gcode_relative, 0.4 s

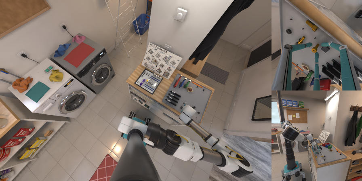R 404 -440 34, 35 -28 -90, 18 96 -23, 39, tips 0 -26 199, 22 13 199, -22 13 199. Base. Camera 33 10 1061, 34 14 -93, 37 -93 -1

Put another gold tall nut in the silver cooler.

G91 G1 X3.9 Y-2.7 Z11.4 A10.7 B13.1 C1.2 S39.3
